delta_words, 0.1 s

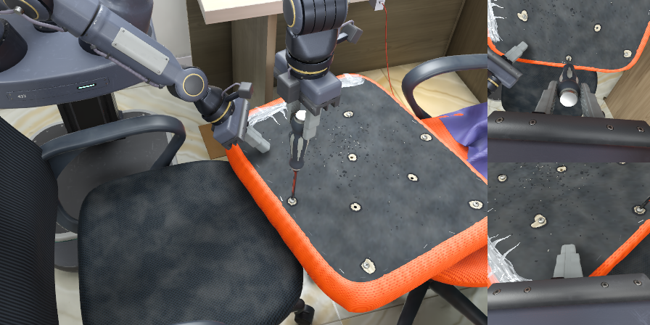R 39 817 738, 68 73 -9, -13 0 -99, 0. L 95 609 601, 0 100 0, 53 0 -85, 35. Camera 1470, 0 76 65, 100 0 0

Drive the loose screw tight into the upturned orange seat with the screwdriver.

R down 2 near 1 tipaway 0 L down 1 cw 29 close 9
